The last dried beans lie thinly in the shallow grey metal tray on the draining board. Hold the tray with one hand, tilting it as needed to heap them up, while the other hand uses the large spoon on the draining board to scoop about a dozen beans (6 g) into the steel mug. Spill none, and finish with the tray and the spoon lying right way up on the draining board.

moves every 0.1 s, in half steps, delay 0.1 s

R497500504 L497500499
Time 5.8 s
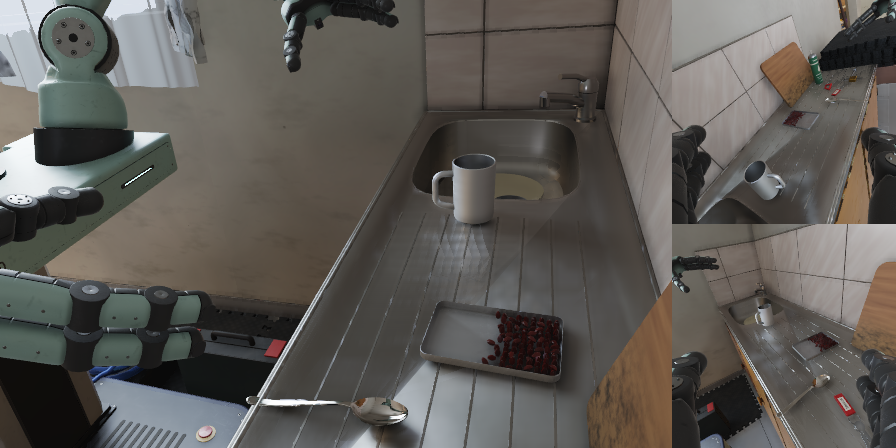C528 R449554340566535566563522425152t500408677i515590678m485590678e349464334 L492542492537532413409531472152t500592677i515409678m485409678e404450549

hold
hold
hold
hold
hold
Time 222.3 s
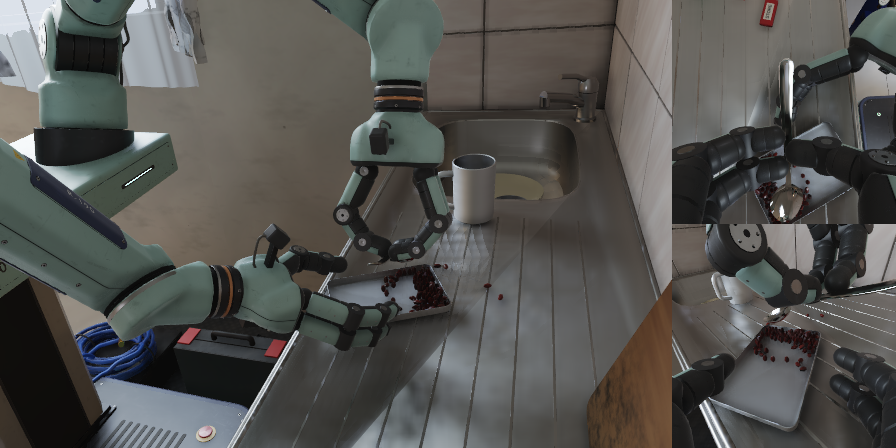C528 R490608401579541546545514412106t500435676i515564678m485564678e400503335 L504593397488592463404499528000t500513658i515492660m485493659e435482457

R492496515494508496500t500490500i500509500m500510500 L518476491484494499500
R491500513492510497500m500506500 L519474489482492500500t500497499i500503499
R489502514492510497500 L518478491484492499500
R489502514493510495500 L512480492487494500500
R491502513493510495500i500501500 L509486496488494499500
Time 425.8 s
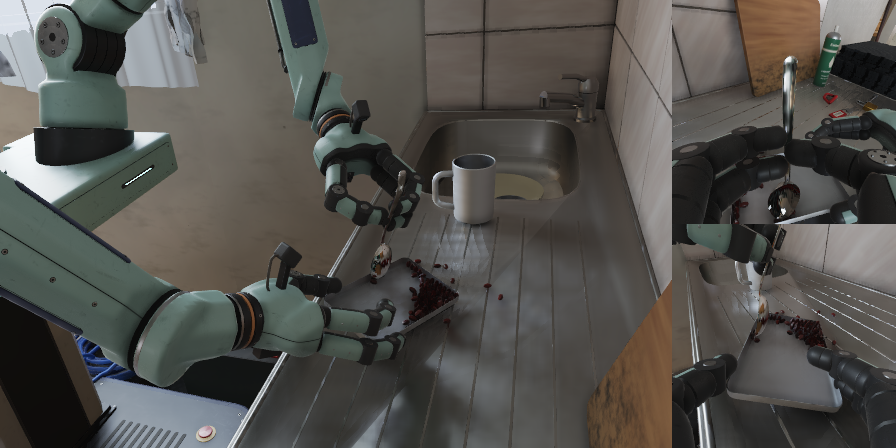C528 R491611396566542562565508425086t500440676i515532677m485565678e397506331 L504589411532542415413479456000t500512659i515494660m485493660e451479503

L500500496506500504500
hold
hold
hold
hold
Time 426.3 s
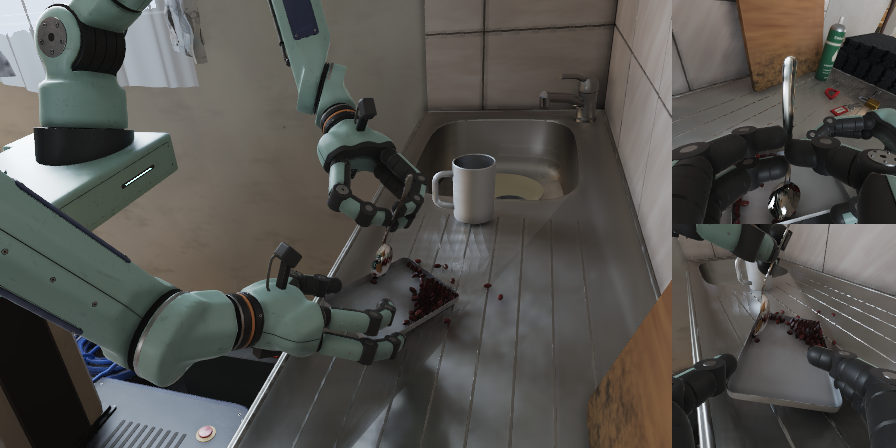C528 R491611396566542562565508425086t500440676i515532677m485565678e397506331 L505589411532545417413479455000t500512659i515494660m485493660e450478502

hold
L493502499
hold
hold
hold
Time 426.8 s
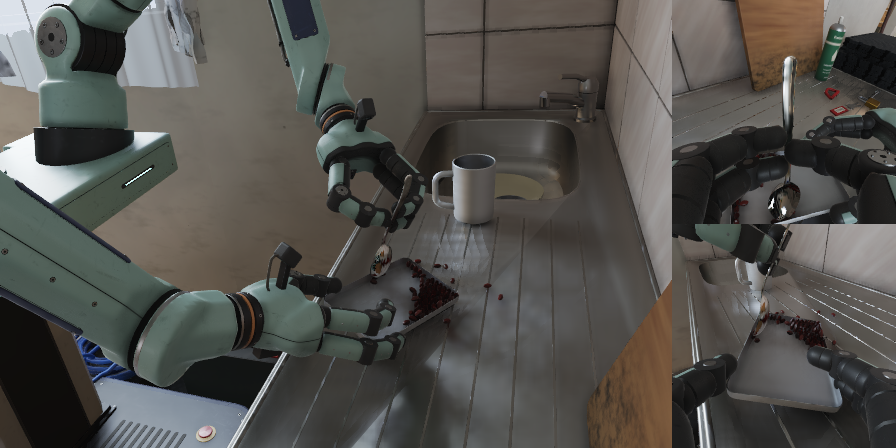C528 R491611396566543562565508425086t500440676i515532677m485565678e397506331 L505589410532545417413479455000t500512659i515494660m485493660e450478502

hold
hold
hold
hold
hold
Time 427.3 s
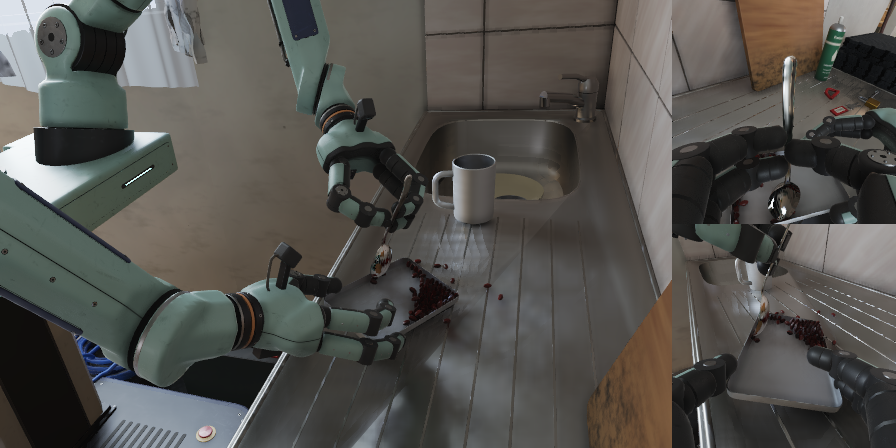C528 R491611396566543562565508425086t500440676i515532677m485565678e397506331 L505589410532545417413479455000t500512659i515494660m485493660e450478502

L496502497501500502500
L497502495504502503500
L498504492507502505500
L500504491508502507500
L500506491511502508500
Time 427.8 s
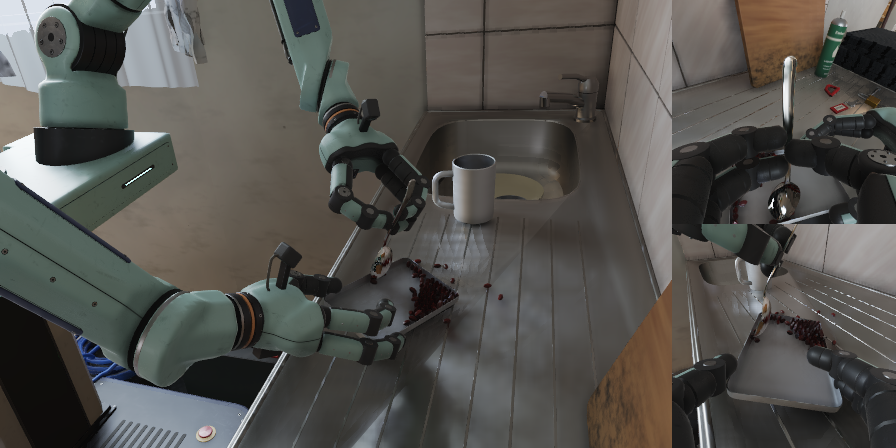C528 R491611396566543562565508425086t500440676i515532677m485565678e397506331 L506590409529550418413477456000t500512659i515494660m485493660e449477501

L500506491512500510500
L499506489512500512500
L499506489514502511500
L500506491513502509500
L502506490511500508500
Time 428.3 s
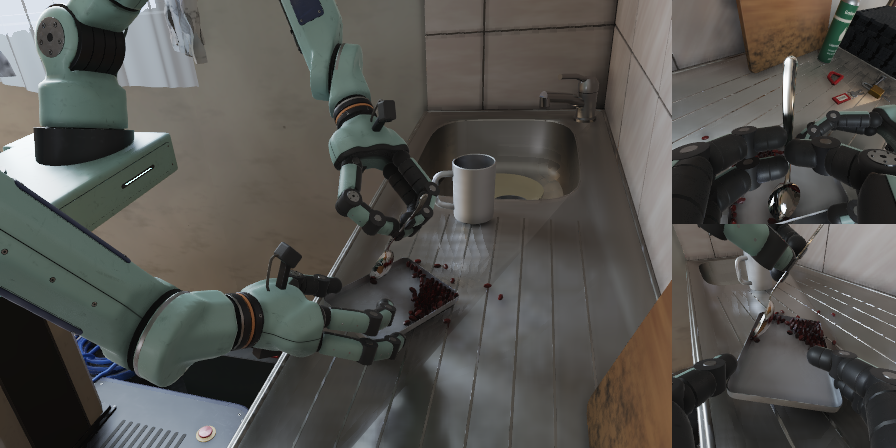C528 R491611396566543562565508425086t500440676i515532677m485565678e397506331 L507592407523560424415475454000t500512659i515494660m485493660e448476499

L500508491511500508500
L500508491511500508500
L500506496507500505500
L498504496506500504500
hold
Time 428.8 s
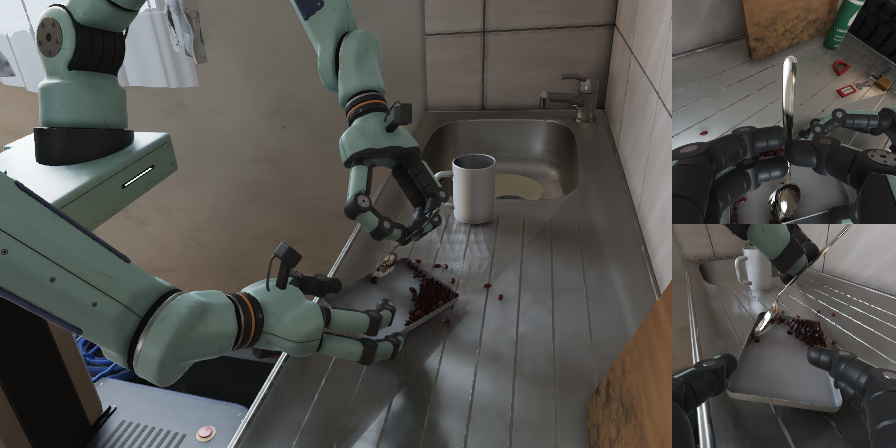C528 R491611396566543562565508425086t500440676i515532677m485565678e397506331 L509593405518569430417473452000t500512659i515494660m485493660e447475494

hold
hold
hold
L495502503
hold
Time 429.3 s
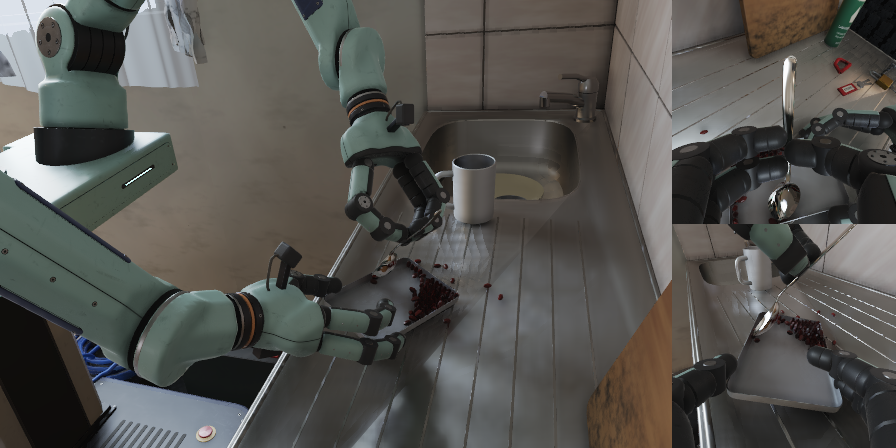C528 R491611396566543562565508425086t500440676i515532677m485565678e397506331 L509593405518569430417473452000t500512659i515494660m485493660e447475493

L497502504
hold
hold
hold
hold
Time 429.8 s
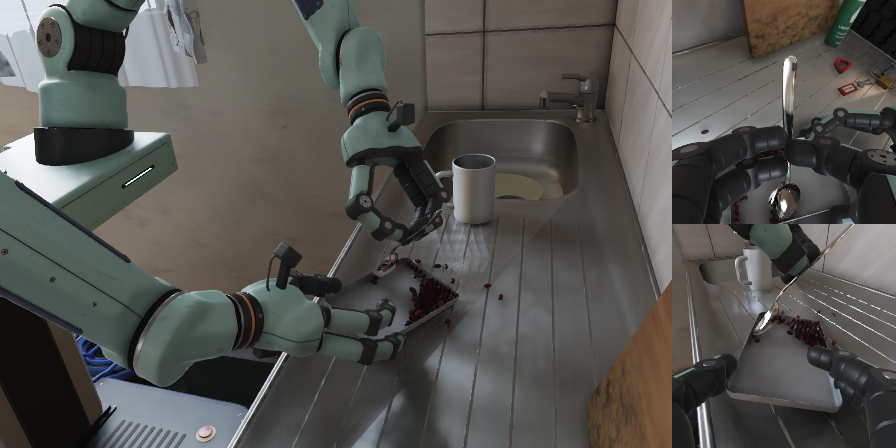C528 R491611396566543562565508425086t500440676i515532677m485565678e397506331 L509593405518569430417473452000t500512659i515494660m485493660e447475493

hold
hold
hold
hold
hold
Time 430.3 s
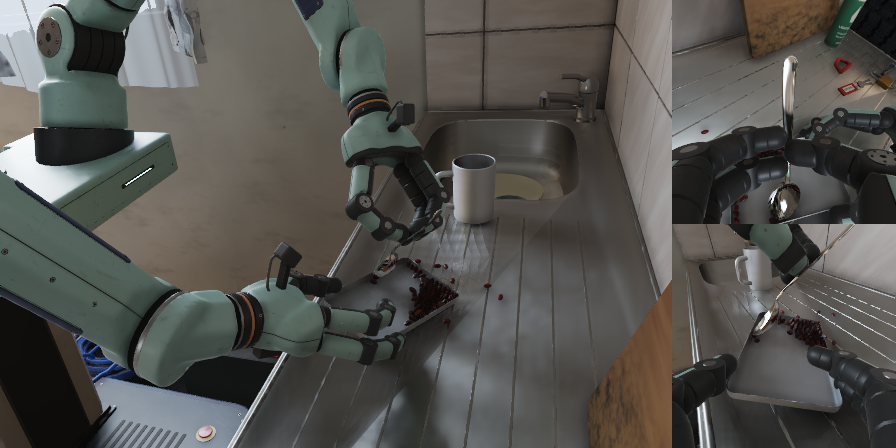C528 R491611396566543562565508425086t500440676i515532677m485565678e397506331 L509593405518569430417473452000t500512659i515494660m485493660e447475493

hold
hold
L496502500
L497502499
L500502496501498502500
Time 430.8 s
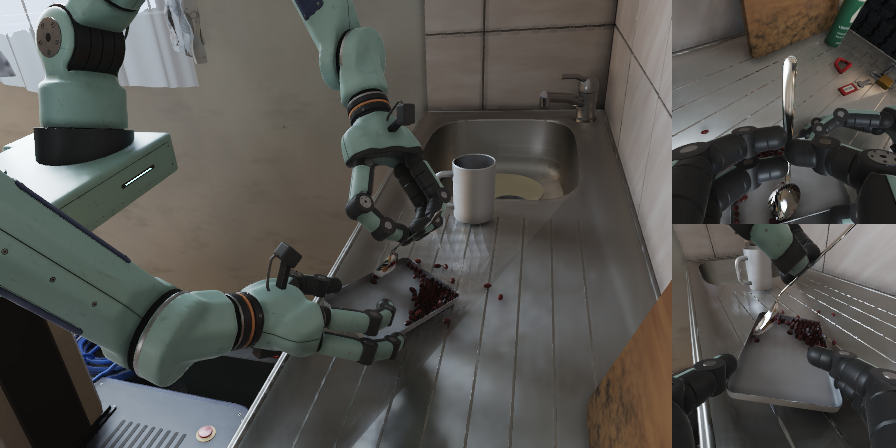C528 R491611396566543562565508425086t500440676i515532677m485565678e397506331 L509593405518569430417473452000t500512659i515494660m485493660e447475493

L502502495
L502500490504502503500
L502498490504504505500
L502490486507508505500
L503484483509510509500
